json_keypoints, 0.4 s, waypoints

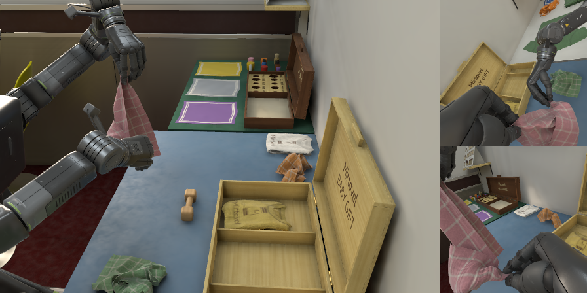R 477 -11 1027, -41 63 -66, 81 58 5, 0, tips 12 42 125, 23 51 126, 2 51 127, -13 46 122, -27 49 109. L 449 106 1191, 0 -6 -100, -70 71 -4, 0, tips 14 -45 124, 21 -52 126, 3 -45 125, -13 -47 121, -28 -49 109. Base. Camera 796 -957 1561, -8 88 -47, 100 8 -1
{"right": {"points": [525.9, -87.6, 1105.7, 468.8, -17.3, 1026.4, 485.0, -5.7, 1027.5], "thumb": [12.3, 41.5, 125.1], "index": [22.5, 51.0, 125.9], "middle": [1.6, 51.1, 127.3], "ring": [-12.7, 46.5, 121.9], "little": [-27.4, 48.8, 109.5]}, "left": {"points": [448.4, 113.3, 1310.3, 441.6, 113.4, 1190.1, 455.7, 99.2, 1191.0], "thumb": [14.1, -45.0, 123.6], "index": [21.3, -52.0, 126.2], "middle": [2.6, -45.4, 124.9], "ring": [-12.9, -46.8, 121.3], "little": [-28.0, -49.3, 108.7]}, "base": [0.0, 0.0, 0.000]}

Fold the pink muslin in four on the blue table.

{"right": {"points": [546.6, -67.3, 1086.5, 480.7, 12.4, 1024.8, 497.2, 23.8, 1025.1], "thumb": [19.5, 76.6, 107.4], "index": [19.6, 32.8, 117.0], "middle": [5.5, 37.5, 119.6], "ring": [-12.7, 46.4, 121.9], "little": [-27.6, 48.9, 109.5]}, "left": {"points": [441.5, 99.0, 1331.2, 437.5, 102.1, 1210.8, 449.2, 85.9, 1211.7], "thumb": [19.7, -75.4, 107.4], "index": [18.9, -29.8, 116.5], "middle": [4.6, -38.3, 120.9], "ring": [-12.9, -46.6, 121.2], "little": [-27.9, -49.8, 109.2]}}
